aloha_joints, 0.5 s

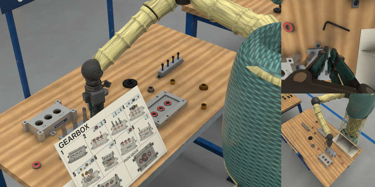R joints 98 22 59 93 97 62 6, 759 -9 74, 0 0 -100, -88 48 -1, 9. Torso joints 808. Base. Camera -147 1079 1242, 43 -68 -60, -85 -52 -2
[1.718, 0.383, 1.023, 1.631, 1.686, 1.078, 0.111, 0.08, 0.808, 0.000, 0.000, 0.000]

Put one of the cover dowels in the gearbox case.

[1.803, 0.606, 0.966, 1.842, 1.640, 1.075, 0.090, 0.00, 0.809, 0.000, 0.000, 0.000]
